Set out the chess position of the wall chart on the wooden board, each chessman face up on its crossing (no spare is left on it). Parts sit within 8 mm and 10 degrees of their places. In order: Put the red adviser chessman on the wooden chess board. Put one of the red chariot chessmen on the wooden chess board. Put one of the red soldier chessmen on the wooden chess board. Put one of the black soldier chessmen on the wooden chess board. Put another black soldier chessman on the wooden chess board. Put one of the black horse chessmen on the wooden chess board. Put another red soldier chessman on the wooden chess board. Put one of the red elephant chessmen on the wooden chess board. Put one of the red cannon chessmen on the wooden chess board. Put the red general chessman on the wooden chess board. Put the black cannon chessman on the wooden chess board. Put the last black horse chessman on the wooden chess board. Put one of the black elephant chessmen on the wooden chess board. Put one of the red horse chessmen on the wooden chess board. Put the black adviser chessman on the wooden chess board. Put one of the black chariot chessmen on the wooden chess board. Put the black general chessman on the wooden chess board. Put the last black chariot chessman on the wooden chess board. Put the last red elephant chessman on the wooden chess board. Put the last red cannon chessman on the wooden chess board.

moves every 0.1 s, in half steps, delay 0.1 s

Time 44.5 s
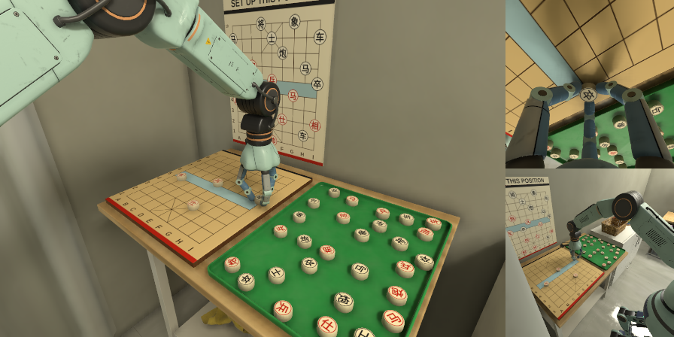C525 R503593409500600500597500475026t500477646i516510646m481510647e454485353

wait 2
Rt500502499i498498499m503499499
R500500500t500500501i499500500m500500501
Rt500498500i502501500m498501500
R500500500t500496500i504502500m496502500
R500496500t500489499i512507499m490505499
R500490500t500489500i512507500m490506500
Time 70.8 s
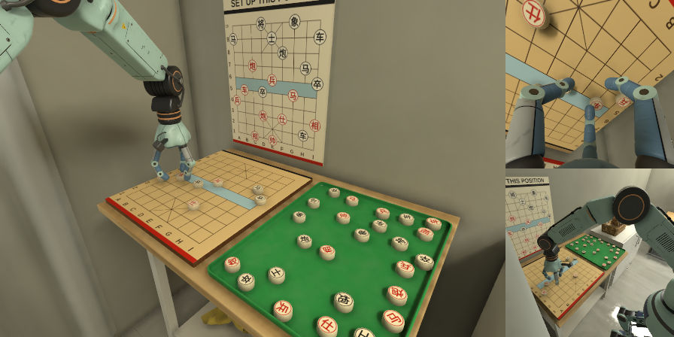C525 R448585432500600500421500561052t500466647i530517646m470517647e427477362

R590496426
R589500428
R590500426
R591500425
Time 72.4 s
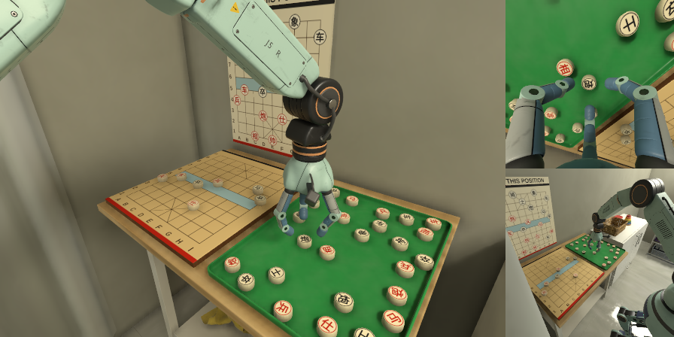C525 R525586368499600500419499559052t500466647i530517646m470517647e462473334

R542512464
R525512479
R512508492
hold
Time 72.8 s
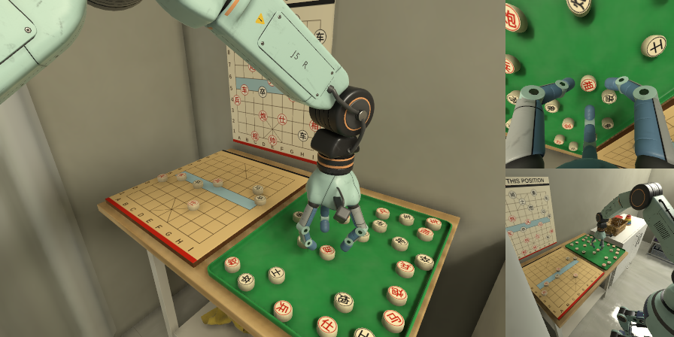C525 R533589361500600500419500559052t500466647i530517646m470517647e467478331

hold
hold
R500510500t500506500i496498500m504498500
R500520500
R499526502t500506500i496498500m504498500
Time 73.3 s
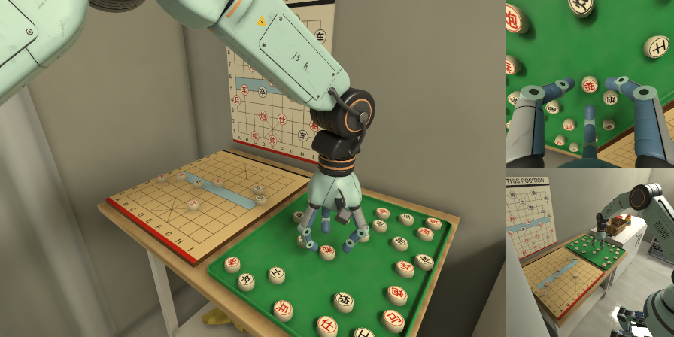C525 R534589361500600500419500559051t500467647i529517646m471517647e468478331

R499524502t500506500i496498500m504497500
R500520500t500506500i496498500m504497500
R500512500t500506500i496498500m504498500
R500506500t500506500i496498500m504498500
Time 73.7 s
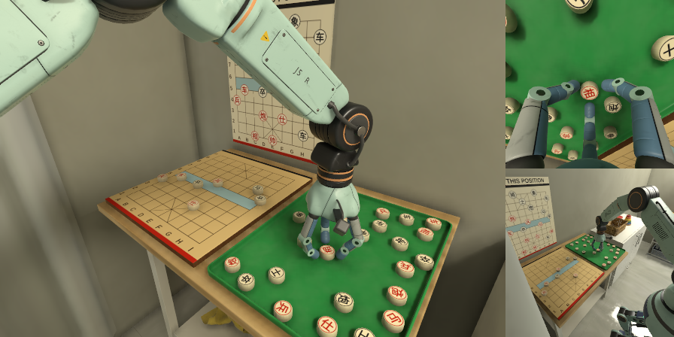C525 R533595361500600500419500559038t500475647i524514646m476514647e469481332

R500502500t500506500i496497500m504498500
Rt500506500i496497500m504498500
Rt500506500i496497500m504498500
Rt500502499i498499499m502499499
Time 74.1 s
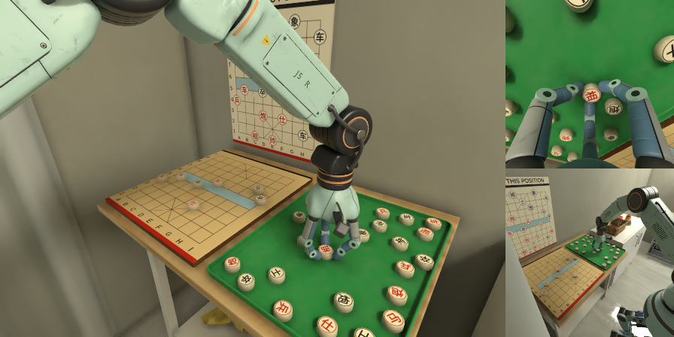C525 R533595361500600500419500559027t500482647i520512647m480512647e470481332

Rt500505497i494497497m506496497
R500494500
R500486500
R500474500
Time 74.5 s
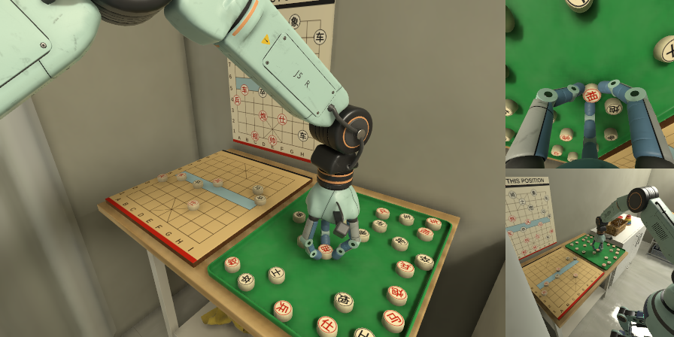C525 R533595361500600500419500559025t500483647i520512646m481511646e469481332

R500468500
R500476500
hold
hold
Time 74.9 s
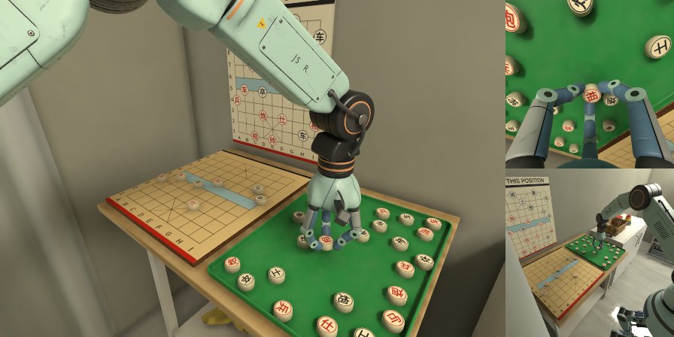C525 R533589361500600500419500559025t500483647i519512646m481511646e468478331

hold
R496494502500506500500
R491488505500514500500
R482486509500526500500
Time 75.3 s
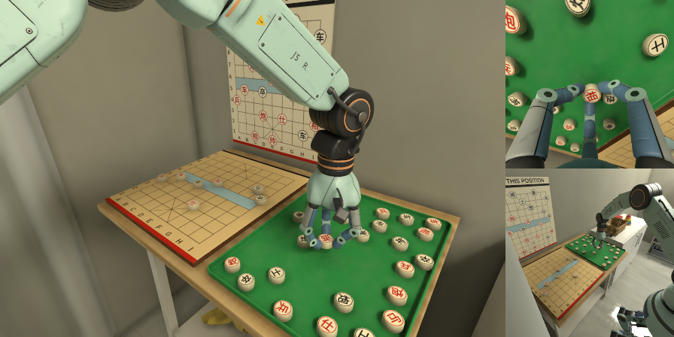C525 R533588361500600500421500562025t500483647i519512646m481511646e467478331

R473486511499536502500
R463488517499548502500
R461490520500556500500
R458492520500560500500
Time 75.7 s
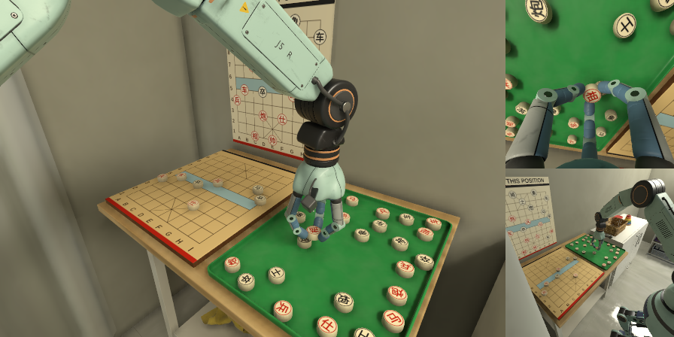C525 R526586364500600500444500583025t500483646i520512646m480511646e464474332

R455492520499562502500
R455496520499564502500
R454500522500564500500m506498498
R455500520500562500500
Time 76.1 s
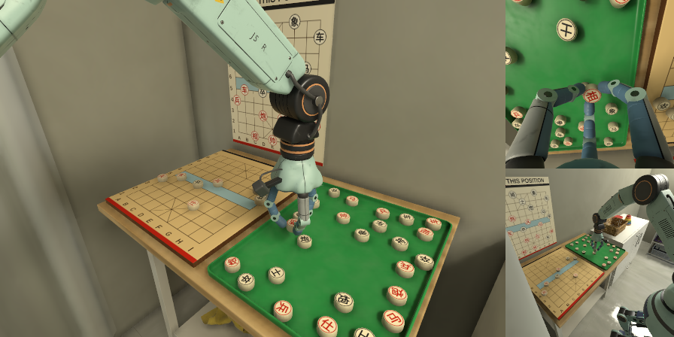C525 R517585369500600499488501599025t500483646i520512646m480511646e458470333

R455498520499564502500
R456500523502566501500
R457500522502564501500
R452500521499564502500
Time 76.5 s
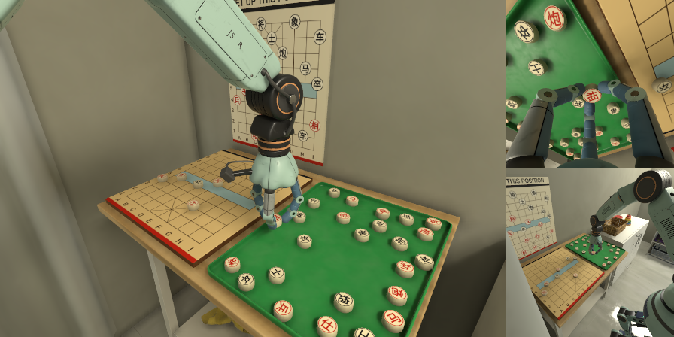C525 R507584374500600500535500594025t500483646i520512646m481511646e453467335

R455500520499564502500
R454500522500564500500
R455500520500564500500t500503499m507499498
R455502520500566500500
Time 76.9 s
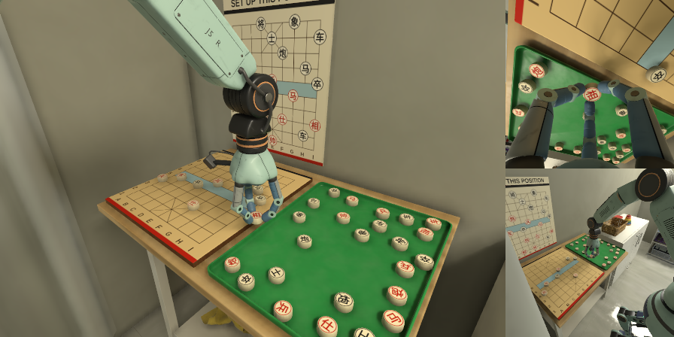C525 R497585378500600500575500566025t500484646i520511646m481511646e448464336

R457504522500564500500
R457508522502562501500
R458510520502558501500
R463510517499552502500
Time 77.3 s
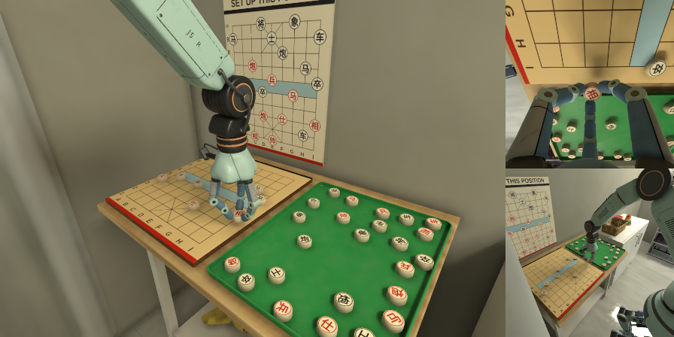C525 R488586383500600500597500525025t500484646i520511646m481512647e444463338

R469512513499544502500
R478514508500530500500
R488514506500518500500
R495520503i493499498m506497497
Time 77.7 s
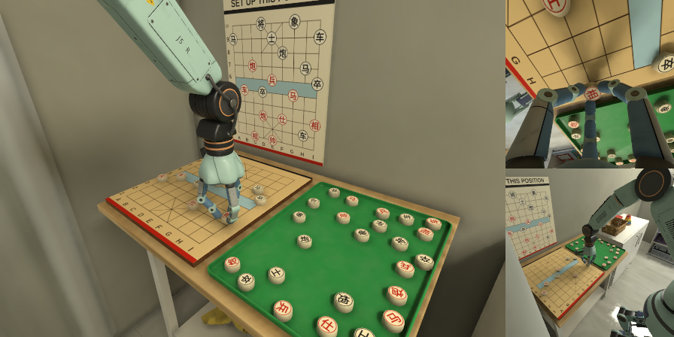C525 R482588386500600500600500496025t500484646i520511646m481512647e442463340

R499526502
R500520500
R500514500
hold
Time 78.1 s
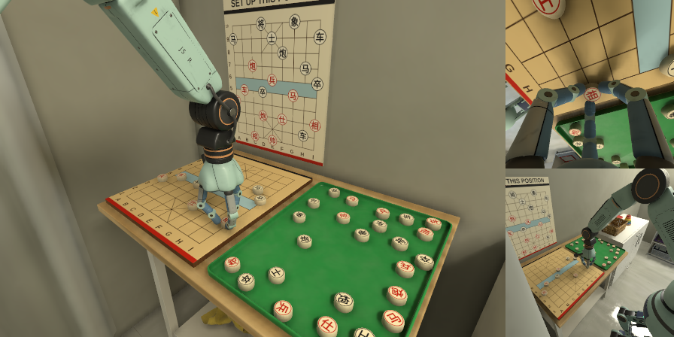C525 R481592386500600500600500494025t500484646i520512646m481511646e443465342

hold
hold
R500502500500502500500t500501499i497498499m503499499
Rt500499500i500499500m501500500
Rt500498500i502501500m498501500
